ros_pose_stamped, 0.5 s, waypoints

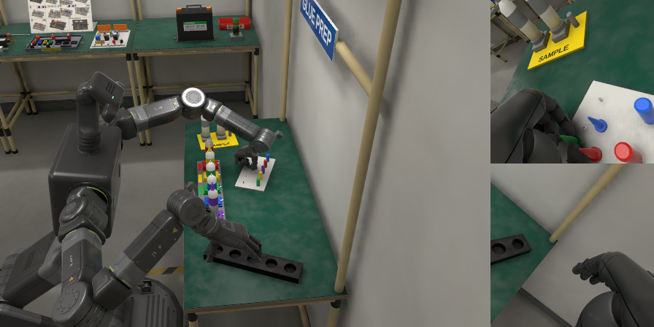R 450 -369 1022, 0 0 -100, 100 9 0, 96, tips 15 -12 123, 21 106 124, 4 106 125, -13 107 122, -28 104 102. L 570 342 758, 0 0 -100, 58 -81 0, 2, tips 17 -33 107, 18 -58 109, 7 -43 74, -10 -40 66, -21 -39 59. Base. Camera 401 -1154 1898, 8 80 -60, 99 -10 0
right_pose: {position: {x: 0.4504, y: -0.3685, z: 1.0222}, orientation: {x: 0.674, y: 0.739, z: 0.000, w: 0.001}}
right_gripper: {position: 0.0960}
right_thumb: {thumb_x: 0.0150, thumb_y: -0.0120, thumb_z: 0.1231}
right_index: {index_x: 0.0211, index_y: 0.1056, index_z: 0.1242}
right_middle: {middle_x: 0.0039, middle_y: 0.1063, middle_z: 0.1253}
right_ring: {ring_x: -0.0125, ring_y: 0.1067, ring_z: 0.1216}
right_little: {little_x: -0.0281, little_y: 0.1044, little_z: 0.1022}
left_pose: {position: {x: 0.5697, y: 0.3417, z: 0.7576}, orientation: {x: 0.952, y: 0.306, z: 0.000, w: 0.001}}
left_gripper: {position: 0.0022}
left_thumb: {thumb_x: 0.0173, thumb_y: -0.0333, thumb_z: 0.1071}
left_index: {index_x: 0.0182, index_y: -0.0579, index_z: 0.1086}
left_middle: {middle_x: 0.0067, middle_y: -0.0431, middle_z: 0.0736}
left_ring: {ring_x: -0.0101, ring_y: -0.0402, ring_z: 0.0658}
left_little: {little_x: -0.0210, little_y: -0.0391, little_z: 0.0595}
base: {forward: 0.0000, left: 0.0000, turn_left: 0.000}

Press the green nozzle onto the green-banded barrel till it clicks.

right_pose: {position: {x: 0.4505, y: -0.3684, z: 1.0222}, orientation: {x: 0.674, y: 0.739, z: 0.000, w: 0.001}}
left_pose: {position: {x: 0.5697, y: 0.3416, z: 0.7575}, orientation: {x: 0.952, y: 0.306, z: 0.000, w: 0.001}}
left_gripper: {position: 0.0000}
left_thumb: {thumb_x: 0.0182, thumb_y: -0.0380, thumb_z: 0.1035}
left_index: {index_x: 0.0195, index_y: -0.0529, index_z: 0.1050}
left_middle: {middle_x: 0.0067, middle_y: -0.0431, middle_z: 0.0706}
left_ring: {ring_x: -0.0101, ring_y: -0.0402, ring_z: 0.0628}
left_little: {little_x: -0.0201, little_y: -0.0391, little_z: 0.0561}
base: {forward: 0.0000, left: -0.0002, turn_left: 0.000}
